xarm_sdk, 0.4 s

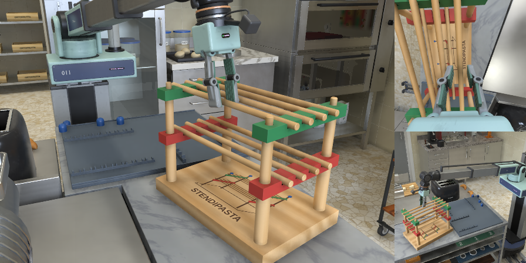R 1098 146 253, 21 5 -98, 24 -97 0, 30. Base. Camera 1680 -160 437, -86 37 -36, 40 92 0
arm.set_servo_cartesian([1098.4, 146.2, 253.4, -179.8, -12.3, 13.9])
arm.set_gripper_position(264)
base.move(0.0, 0.0, 0.0)

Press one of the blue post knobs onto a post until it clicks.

arm.set_servo_cartesian([1091.4, 144.8, 280.4, -179.5, -11.9, 13.4])
base.move(0.0, -0.2, 0.0)
